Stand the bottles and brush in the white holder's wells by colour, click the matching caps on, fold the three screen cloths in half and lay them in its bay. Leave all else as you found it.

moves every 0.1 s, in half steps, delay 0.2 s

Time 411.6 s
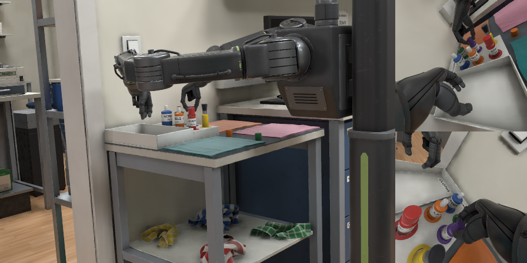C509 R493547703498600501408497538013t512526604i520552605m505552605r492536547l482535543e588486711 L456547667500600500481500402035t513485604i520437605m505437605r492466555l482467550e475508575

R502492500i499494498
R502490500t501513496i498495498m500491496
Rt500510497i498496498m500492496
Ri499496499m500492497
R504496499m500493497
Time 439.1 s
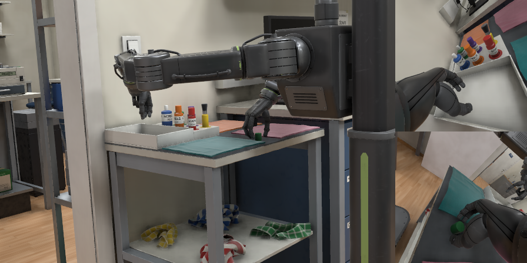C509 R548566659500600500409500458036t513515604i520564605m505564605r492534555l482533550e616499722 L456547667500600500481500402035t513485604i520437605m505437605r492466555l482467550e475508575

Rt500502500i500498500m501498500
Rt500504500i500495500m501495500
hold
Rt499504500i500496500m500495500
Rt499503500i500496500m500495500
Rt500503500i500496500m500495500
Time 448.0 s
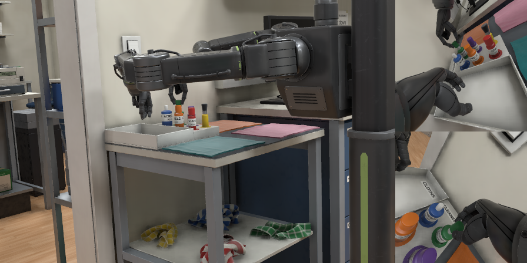C509 R481541714496600503409495542014t513524604i520552605m505550605r491536547l482535543e580489707 L456547667500600500481500402035t513485604i520437605m505437605r492466555l482467550e475508575

R504508499
R504506499
R504506499e495500497
R502506500
R502506500
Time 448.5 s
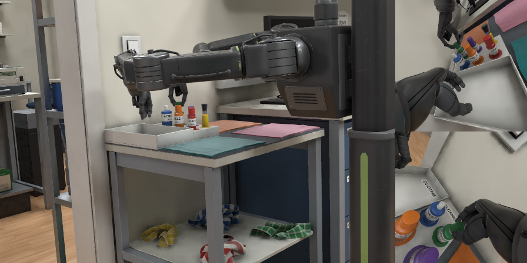C509 R481543714496600503409495542014t513524604i519552605m505550605r491536547l482535543e579490707 L456547667500600500481500402035t513485604i520437605m505437605r492466555l482467550e475508575

R502506500
R504506499
R504506499
R504506499
R502506500
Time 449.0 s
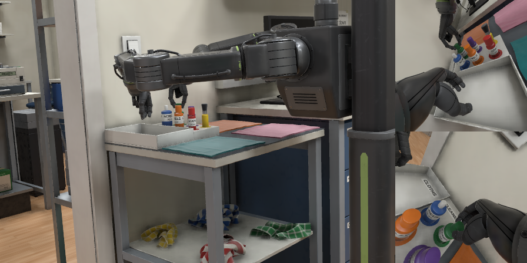C509 R481545714496600503409495542014t513524604i519552605m505550605r491536547l482535543e579490707 L456547667500600500481500402035t513485604i520437605m505437605r492466555l482467550e475508575

hold
R502504500t500511497i500494498
hold
hold
Rt501513496i499493498m500493497
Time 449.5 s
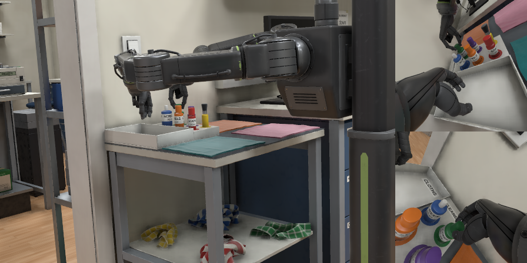C509 R481545714496600504409495542014t512524604i520551605m505550605r491536547l482535543e579490707 L456547667500600500481500402035t513485604i520437605m505437605r492466555l482467550e475508575

R504506499t502521493i498489496m500490495
R504508501t503522492m500489495
R502510502t503522492i498488496
Rm499489495
R502510500
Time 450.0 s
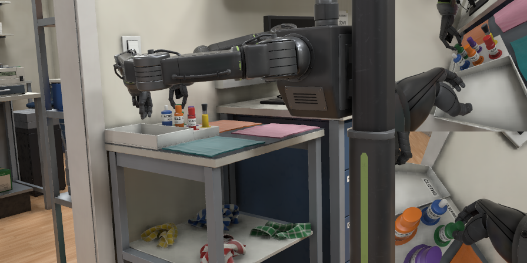C509 R481545714496600504409495542013t512525604i520551605m506550605r491536547l482535543e579490707 L456547667500600500481500402035t513485604i520437605m505437605r492466555l482467550e475508575

hold
hold
R502510500
hold
hold
R502512500
R502512500500500500500
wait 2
R502510500
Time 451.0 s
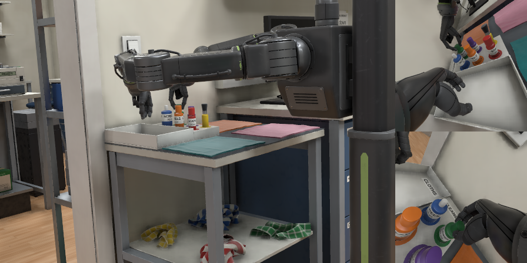C509 R481546714496600504409495542013t512525604i520551605m506550605r491536547l482535543e579491707 L456546667500600500481500402035t513485604i520437605m505437605r492466555l482467550e475508575

Rt505522492
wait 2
R502502500
R502504500t504519494i498490497m499490496
R502502500t504518494m499491496
R502500500t504517495i498491497m499492497
R504496499t504516495
R502494500
R502494500t503516495i498492497m500493497
